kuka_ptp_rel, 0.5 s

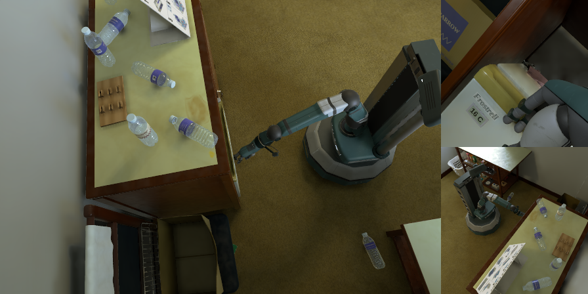R joints -14 20 86 17 0, 715 174 588, 33 8 -94, 91 22 34, 36, tips 14 21 126, 25 70 129, 1 73 131. Torso joints 17. Base. Camera 711 638 2001, 7 -36 -93, -99 10 -12

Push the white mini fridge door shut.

PTP_REL {A1 0.12, A2 -14.78, A3 17.87, A4 -2.94, A5 0.02}
GRIP(96.0)
SET_thumb({thumb_x 0.8, thumb_y -9.7, thumb_z -2.5})
SET_index({index_x -2.6, index_y 13.2, index_z -4.7})
SET_middle({middle_x 3.3, middle_y 9.5, middle_z -4.1})
